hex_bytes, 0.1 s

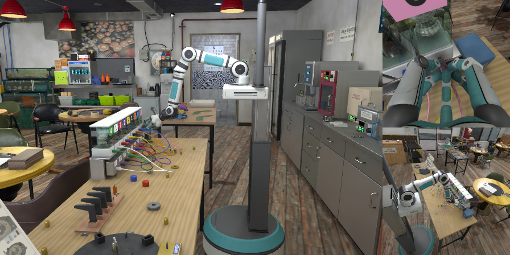R -334 456 2155, -77 56 31, 63 73 26, 18, tips 0 -24 147, 17 -5 144, 11 15 143, 5 -7 133, -15 -4 143. Base. Camera 1418, 0 21 98, 100 1 0

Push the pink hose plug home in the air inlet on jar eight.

800800800800800800E5A8007FD7F47DE8077E97E47DD7EC80080080082080E7EC800800800
